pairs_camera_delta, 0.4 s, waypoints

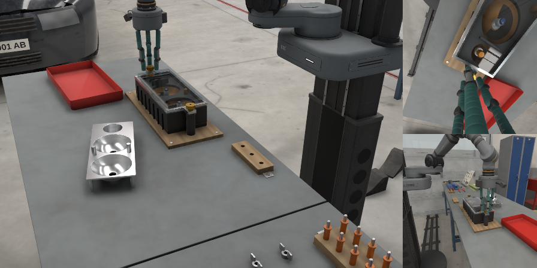R -184 -246 1599, 0 88 48, 13 48 -87, 36. Base. Camera 667, 0 -88 -48

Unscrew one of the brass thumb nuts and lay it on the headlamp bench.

position x=+0 y=+0 z=+0 rotation rx=+0.1 ry=+0.5 rz=+0.4 grip=-19 | base forward=+0 left=+0 turn_left=+0.0
